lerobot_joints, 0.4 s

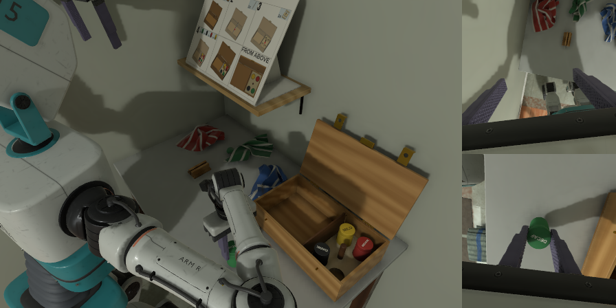R joints 74 92 -82 140 -96 84 -21, 273 -339 77, 0 0 -100, 94 -34 0, 41. L joints 158 24 -117 70 138 -110 41, 404 180 528, 17 0 -98, 0 -100 0, 128. Torso joints 322. Base. Camera -99 -638 818, 61 46 -64, 57 -82 -5
{"right_j1.pos": 73.6, "right_j2.pos": 91.6, "right_j3.pos": -81.7, "right_j4.pos": 140.2, "right_j5.pos": -95.8, "right_j6.pos": 84.5, "right_j7.pos": -21.4, "right_grip.pos": 32, "left_j1.pos": 158.3, "left_j2.pos": 24.5, "left_j3.pos": -116.9, "left_j4.pos": 70.1, "left_j5.pos": 138.2, "left_j6.pos": -109.7, "left_j7.pos": 41.3, "left_grip.pos": 100, "t1.pos": 322.4, "forward.pos": 0.0, "left.pos": 0.0, "turn_left.pos": 0.0}

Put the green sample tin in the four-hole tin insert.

{"right_j1.pos": 78.5, "right_j2.pos": 94.6, "right_j3.pos": -74.8, "right_j4.pos": 133.7, "right_j5.pos": -86.6, "right_j6.pos": 92.2, "right_j7.pos": -30.9, "right_grip.pos": 28, "left_j1.pos": 158.3, "left_j2.pos": 24.4, "left_j3.pos": -116.9, "left_j4.pos": 70.1, "left_j5.pos": 138.2, "left_j6.pos": -109.7, "left_j7.pos": 41.3, "left_grip.pos": 100, "t1.pos": 322.4, "forward.pos": -0.2, "left.pos": 0.0, "turn_left.pos": 0.0}
